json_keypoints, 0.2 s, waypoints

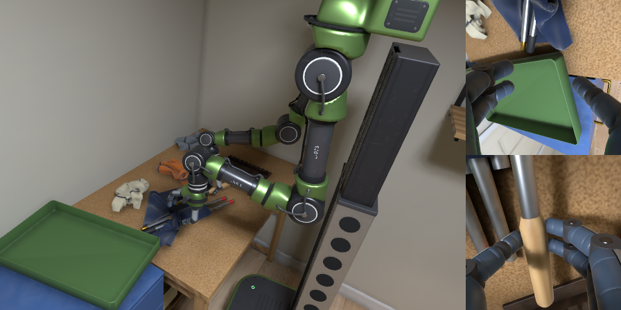R 443 -96 52, 4 -2 -100, 87 -48 5, 19, tips 0 -27 144, 12 9 146, -12 9 147. L 419 248 194, 48 -7 -88, -82 33 -47, 59, tips 0 39 145, 12 -38 147, -12 -38 147. Base. Camera 36 956 939, 25 -81 -52, -92 -37 13
{"right": {"points": [438.5, -93.2, 171.7, 426.3, -86.2, 50.9, 460.6, -105.2, 52.7], "thumb": [0.0, -27.0, 144.4], "index": [11.5, 9.2, 146.2], "middle": [-11.5, 9.4, 146.5]}, "left": {"points": [361.1, 255.8, 298.7, 386.1, 260.9, 175.0, 451.0, 234.6, 212.4], "thumb": [0.0, 38.8, 145.4], "index": [11.5, -37.7, 146.7], "middle": [-11.5, -37.6, 146.5]}, "base": [0.0, 0.0, 0.000]}

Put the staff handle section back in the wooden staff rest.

{"right": {"points": [425.3, -106.8, 187.9, 423.0, -106.1, 67.3, 444.3, -117.4, 69.2], "thumb": [0.0, -6.9, 138.3], "index": [11.5, -6.3, 138.7], "middle": [-11.5, -7.2, 138.8]}, "left": {"points": [361.3, 256.0, 298.7, 386.2, 261.1, 174.8, 451.2, 234.8, 212.4], "index": [11.5, -38.4, 146.7], "middle": [-11.5, -37.7, 146.6]}, "base": [0.2, 0.0, 0.000]}
